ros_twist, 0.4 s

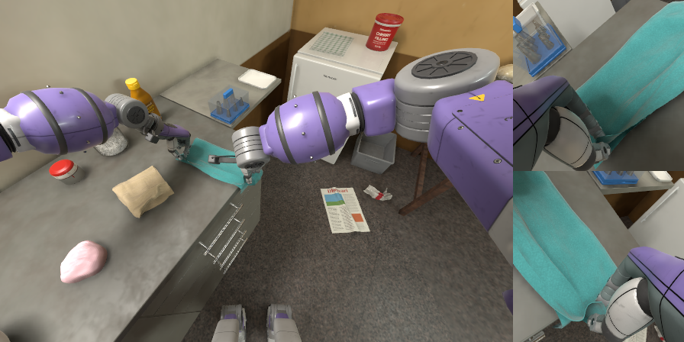R 416 21 917, -20 1 -98, 98 -6 -20, 0, tips 14 40 123, 17 54 124, 7 44 66, -10 41 60. L 507 251 921, -16 11 -98, -77 60 19, 0, tips 16 -40 123, 17 -55 124, 7 -44 67, -10 -42 59. Base. Head 0 54. Camera 94 0 1411, 58 0 -81, 0 -100 0

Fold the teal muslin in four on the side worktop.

right_twist: {linear: {x: 0.001, y: -0.001, z: -0.001}, angular: {x: 0.00, y: 0.00, z: 0.00}}
right_gripper: {position: 0.008}
right_thumb: {thumb_x: 0.000, thumb_y: -0.018, thumb_z: 0.003}
right_index: {index_x: -0.003, index_y: 0.016, index_z: 0.003}
right_middle: {middle_x: 0.000, middle_y: 0.001, middle_z: 0.010}
right_ring: {ring_x: 0.000, ring_y: -0.001, ring_z: 0.008}
left_twist: {linear: {x: 0.000, y: 0.000, z: 0.000}, angular: {x: 0.00, y: 0.00, z: 0.00}}
left_gripper: {position: 0.007}
left_thumb: {thumb_x: -0.001, thumb_y: 0.016, thumb_z: 0.002}
left_index: {index_x: -0.003, index_y: -0.016, index_z: 0.002}
left_middle: {middle_x: 0.000, middle_y: 0.000, middle_z: 0.002}
left_ring: {ring_x: 0.000, ring_y: 0.002, ring_z: 0.006}
cmd_vel: {linear: {x: 0.000, y: 0.000}, angular: {z: 0.000}}
head: {pan: 0.00, tilt: 0.00}
